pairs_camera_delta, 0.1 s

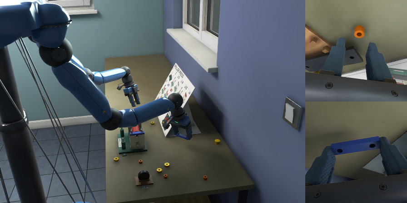R 156 168 1496, 23 77 60, -78 -23 59, 74. L -112 16 1940, 31 93 21, 60 -36 72, 36. Base. Camera 868, -3 -91 -42

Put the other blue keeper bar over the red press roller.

R: position x=-47 y=-21 z=+17 rotation rx=-0.3 ry=-8.0 rz=-2.9 grip=-9 | L: position x=+0 y=+0 z=+0 | base forward=+0 left=+0 turn_left=+0.0
